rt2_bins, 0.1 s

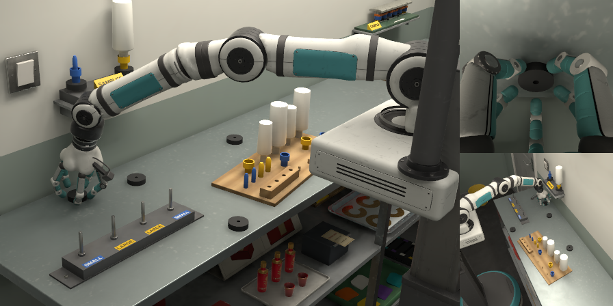R 780 318 23, 28 0 -96, 77 59 23, 53, tips 0 -35 146, 33 -11 146, 20 28 147, -21 28 147, -34 -11 147. Base. Camera -489 1265 865, 57 -70 -42, -76 -64 4

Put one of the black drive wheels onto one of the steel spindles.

0 128 128 127 128 128 128 180 128 128 128 128 128 128 127 126 128 130 126 128 128 128 128 128 128 128
